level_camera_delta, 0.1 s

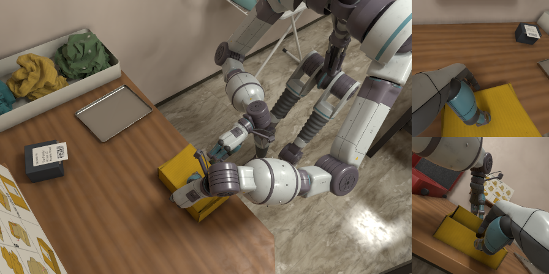R 130 1032 603, -49 77 -41, -58 -64 -51, 8, tips 22 37 153, 23 77 155, 8 55 93. L 26 1021 502, -4 78 62, 68 -44 59, 46, tips 22 -12 153, 22 -103 154, 9 -54 93. Base. Camera 1895, 8 82 57, 100 -10 0

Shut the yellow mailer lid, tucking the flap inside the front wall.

R506499506500500500503t500500500i499506501m501500499 L502507502491500512498t497498500i500500500m500501499 B500500500
